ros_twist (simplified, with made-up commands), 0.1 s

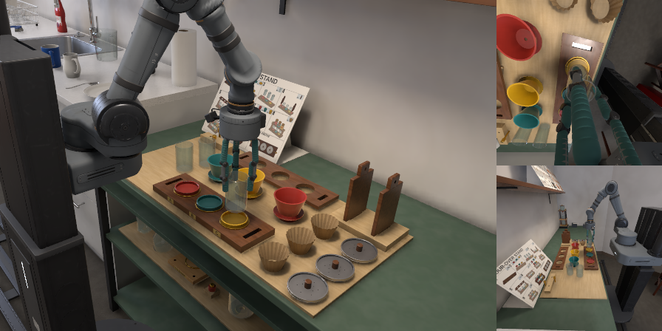R 321 -245 937, 0 1 -100, -56 -83 -1, 57. Base. Camera -358 -974 1500, 62 63 -46, 73 -68 5

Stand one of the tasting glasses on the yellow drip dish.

twist: {linear: {x: -0.002, y: 0.001, z: -0.014}, angular: {x: 0.00, y: 0.00, z: 0.00}}
gripper: {position: 0.049}
cmd_vel: {linear: {x: 0.000, y: 0.000}, angular: {z: 0.00}}
